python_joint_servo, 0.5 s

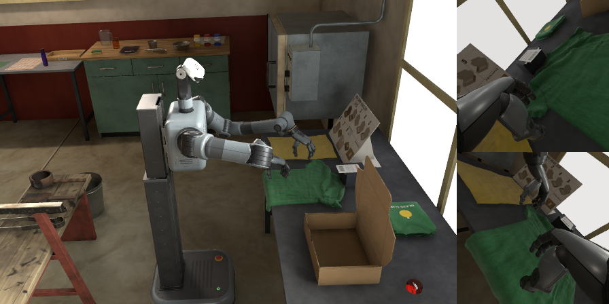R joints 84 45 -106 124 28 -59 101, 470 46 63, 1 2 -100, 93 37 2, 54, tips 17 12 124, 27 81 124, 6 82 124, -16 82 121. L joints 24 38 -21 102 40 -69 9, 633 217 73, 2 -1 -100, -92 39 -3, 56, tips 17 -10 124, 27 -83 125, 6 -83 124, -16 -83 121. Torso joints 635. Base. Camera 246 -1768 1210, -1 88 -48, 100 -2 -4
right.servo_j([1.463, 0.787, -1.847, 2.162, 0.486, -1.036, 1.764])
right.gripper.move(0.054)
right.move_thumb(0.017, 0.012, 0.124)
right.move_index(0.027, 0.081, 0.124)
right.move_middle(0.006, 0.082, 0.124)
right.move_ring(-0.016, 0.082, 0.121)
left.servo_j([0.414, 0.655, -0.361, 1.775, 0.689, -1.206, 0.160])
left.gripper.move(0.056)
left.move_thumb(0.017, -0.010, 0.124)
left.move_index(0.027, -0.083, 0.125)
left.move_middle(0.006, -0.083, 0.124)
left.move_ring(-0.016, -0.083, 0.121)
torso.move(0.635)
base.move(0.000, 0.000, 0.000)

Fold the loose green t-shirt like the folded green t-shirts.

right.servo_j([1.480, 0.485, -1.784, 1.939, 0.584, -1.100, 1.786])
right.move_thumb(0.017, 0.011, 0.124)
right.move_middle(0.006, 0.081, 0.124)
right.move_ring(-0.016, 0.081, 0.121)
left.servo_j([0.585, 0.593, -0.407, 1.476, 0.720, -1.112, 0.071])
left.gripper.move(0.057)
left.move_middle(0.006, -0.082, 0.124)
left.move_ring(-0.016, -0.082, 0.121)
